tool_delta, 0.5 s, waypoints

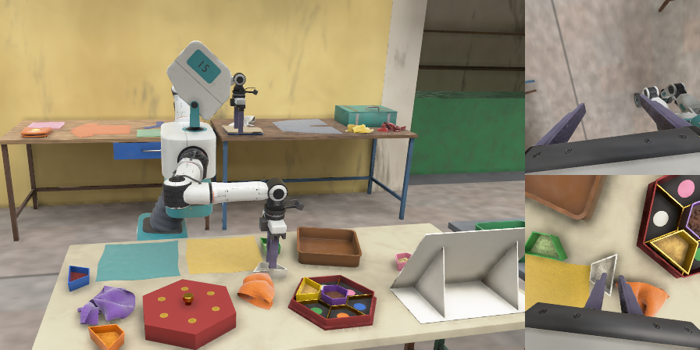R 55 739 1404, -2 100 8, 22 8 -97, 27. L -108 521 2440, 0 100 0, 21 0 -98, 128. Base. Camera 1606, 1 30 95, 100 -4 0

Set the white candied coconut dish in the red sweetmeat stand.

R501503530500500500500 L500500500
